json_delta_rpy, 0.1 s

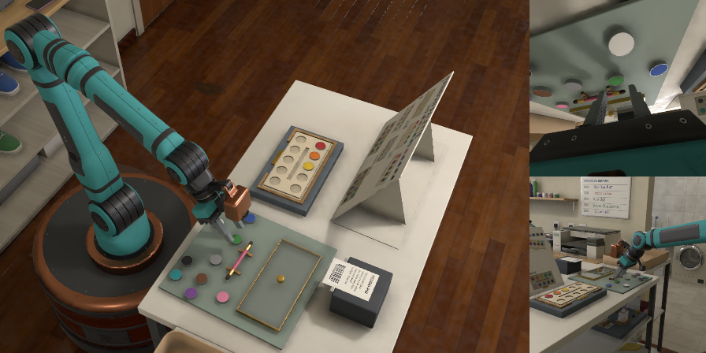R 541 119 50, 52 20 -83, -35 94 0, 38. Camera 1304 -408 1328, -51 41 -76, 63 78 0

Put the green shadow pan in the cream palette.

{"arm": {"position": {"x": 2.7, "y": 0.7, "z": -7.0}}}
